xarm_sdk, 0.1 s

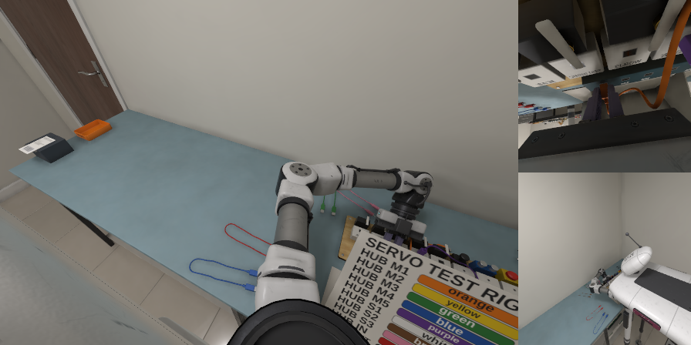R 629 -190 56, -70 0 -71, 0 -100 0, 13. Base. Camera 241 36 644, 63 31 -71, 44 -90 0
arm.set_servo_cartesian([629.4, -190.5, 56.2, 179.8, 44.7, -0.4])
arm.set_gripper_position(100)
base.move(0.0, 0.0, 0.0)

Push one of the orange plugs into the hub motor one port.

arm.set_servo_cartesian([629.4, -190.5, 46.3, 180.0, 44.3, -0.2])
arm.set_gripper_position(0)
base.move(0.0, -0.1, 0.0)
